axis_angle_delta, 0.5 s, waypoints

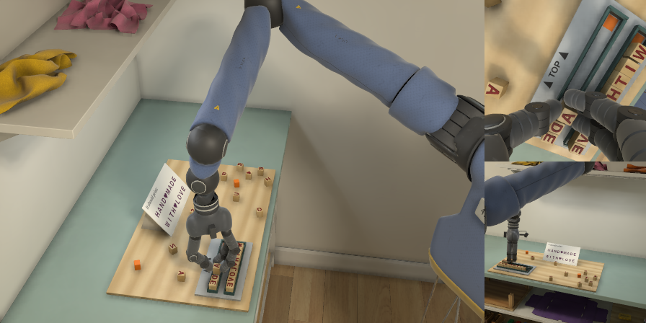R 605 -436 857, -7 6 -100, -98 17 8, 5, tips 0 -15 176, 15 8 176, -15 18 178. Base. Camera 1017 576 1920, -36 -74 -57, -90 43 1

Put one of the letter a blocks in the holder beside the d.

position: 0.4 0.5 -0.9; rotation: 0.02 0.03 1.00 1.8; gripper: 0.0; thumb: 0.0 0.5 -0.2; index: 0.0 0.0 0.0; middle: 0.0 -0.9 -0.3
base: 0.0 0.0 0.0
